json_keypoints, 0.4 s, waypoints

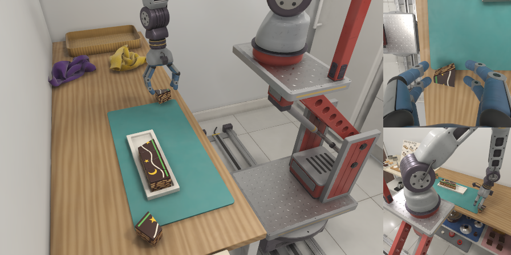R 530 -193 78, 0 17 -99, 100 3 0, 70, tips 18 -43 147, 18 43 147, -18 43 147, -18 -42 147. Base. Camera 758 756 651, -27 -74 -62, -94 34 0
{"arm": {"points": [530.2, -213.3, 196.6, 485.0, -194.9, 78.0, 575.2, -191.8, 78.5], "thumb": [18.4, -42.9, 147.0], "index": [18.4, 43.4, 146.9], "middle": [-18.4, 42.6, 147.0], "ring": [-18.4, -42.3, 147.0]}, "base": [0.0, 0.0, 0.000]}

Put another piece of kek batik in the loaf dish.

{"arm": {"points": [523.9, -228.7, 193.3, 478.5, -211.0, 74.8, 568.3, -207.9, 74.9], "thumb": [18.4, -43.5, 147.0], "index": [18.4, 44.6, 146.9], "middle": [-18.4, 42.9, 147.0], "ring": [-18.4, -42.6, 147.0]}}
